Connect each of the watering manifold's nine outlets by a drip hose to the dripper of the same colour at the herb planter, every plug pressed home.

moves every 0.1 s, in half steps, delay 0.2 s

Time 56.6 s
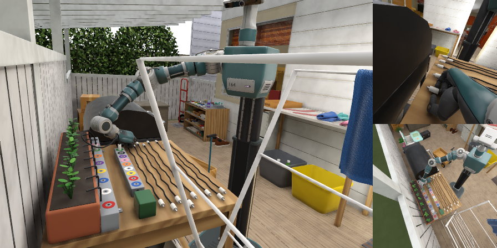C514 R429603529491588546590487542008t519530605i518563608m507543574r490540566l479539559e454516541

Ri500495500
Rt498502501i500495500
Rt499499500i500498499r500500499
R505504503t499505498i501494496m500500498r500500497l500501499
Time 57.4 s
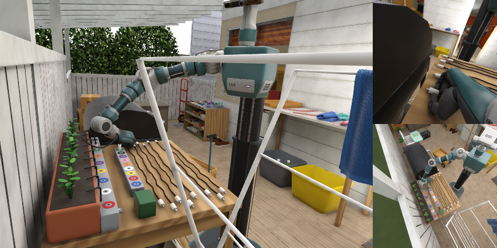C514 R429603529492588546590486542001t519534605i518557607m507543572r490540563l479539557e454516541

Rm500500497r500500497l500500498
Rm500500497r500500497l500500498
hold
Rm500500497r500501497l500501498
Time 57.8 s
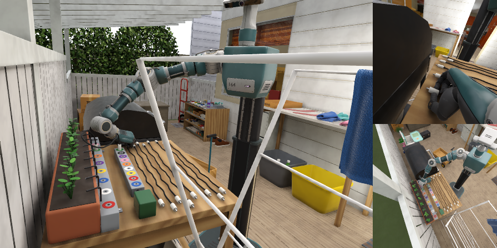C514 R429603529492588546590486542001t519535605i518557607m507543568r490540560l479539554e454516541

hold
Rm500500497l500501498
R504490501
R504466501499502502500m500501498r499501499l500501499
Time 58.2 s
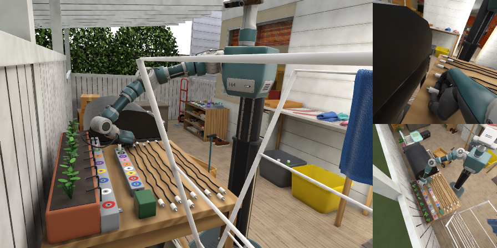C514 R429603529492588546590486542001t519535605i518557608m507543565r490541557l479540552e454516541

R502444501493508506500t500511495i502488494e487456538
R502438501485518512500t500509496i502490495m500501499r500501499l500501499
R502444501480524518500t501508496i502491495m500501499r500502499
R504450499478526520500t500505498i501494497
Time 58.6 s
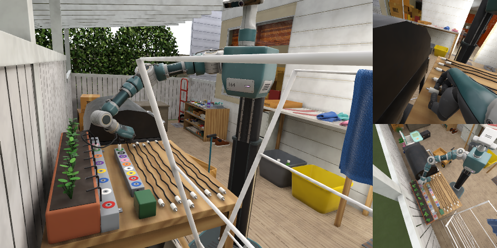C514 R429594529490590542592493537001t518534606i518557608m507544563r490541556l478541551e452508550

R504454499478526520500t500505497
R502458499478526518500
R502460499478526518500
R504460499478528518500
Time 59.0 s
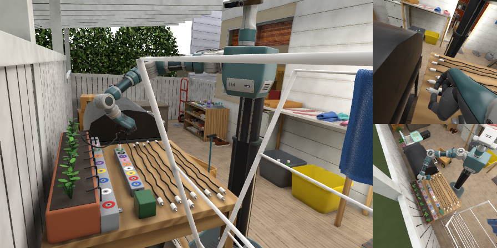C514 R429584529484594529598511519002t518534606i518557608m507545562r490543556l478542550e453501565

R504462499478526520500
R504464501478526520500
R504464501478526518500
R502464499478526518500
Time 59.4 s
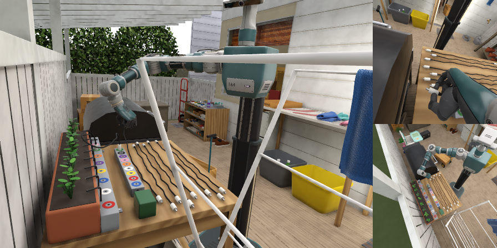C514 R428577528475595518596526497002t518534606i518557608m507545562r490543556l478542550e457496579

R502466499478526518500
R502466499478526520500
R501466498478526520500
R499468496478526518500
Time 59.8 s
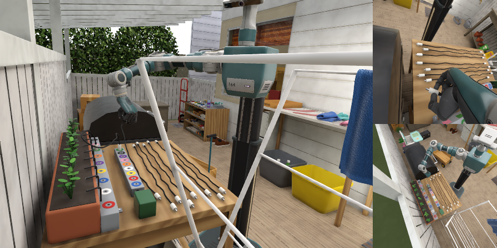C514 R428570528464593509589537474002t518534606i518557608m507545562r490543556l478542550e463492592

R494470493476526519500
R489472490476526521500
R485476490478524520500
R482480488478524520500
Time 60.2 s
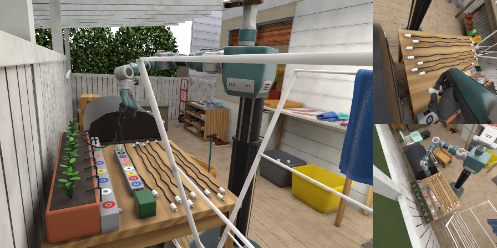C514 R426563526453588502576542451002t518534606i518557608m507545562r490543556l478542550e470490601

R480484487478526518500
R480488487478526518500
R478492485478526520500e515502519
R478494485478526520500e512504513
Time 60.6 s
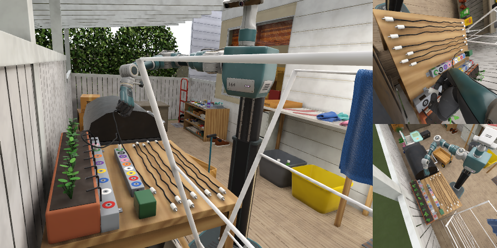C514 R421560523441581498560542431002t518534606i518557608m507545562r490543556l478542550e474489605

R477496483476526521500e509502510
R475498484478526520500e504498507
R475500484478526520500t501506497e501500502
R475500484478526520500
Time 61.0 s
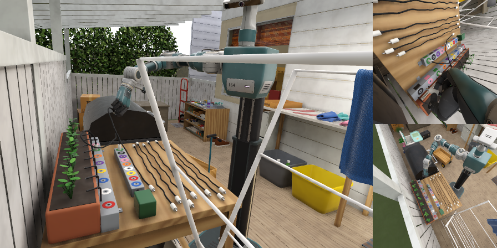C514 R414558520430571499539537415002t518534606i518557608m507545562r490543556l478542550e476490607

R473502484478526520500
R473502482478526520500
R472504480476526521500
R472506480476526521500t501508496i501492496
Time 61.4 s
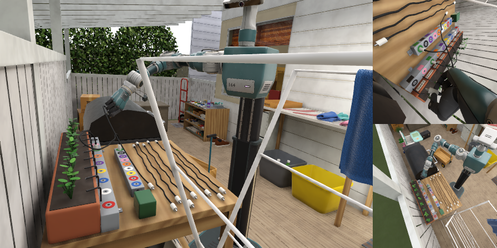C514 R407559517421561503517527405002t518534606i518557608m507545562r490543556l478542550e475491606

R468508481478526520500t501506497i501494497
R466510480478526520500
R466516482478524520500
R472526487480522518500t500507497i502492496
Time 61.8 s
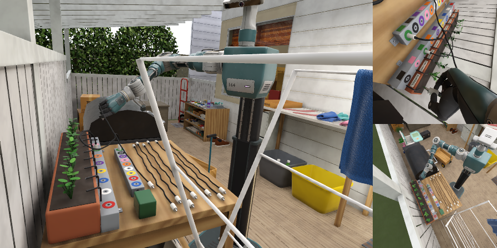C514 R400560513414550510496512401002t519534606i518557608m507545562r490543556l478542550e469493600

R479536491485516512500
R489542497491508506500
R496534501
R501516502
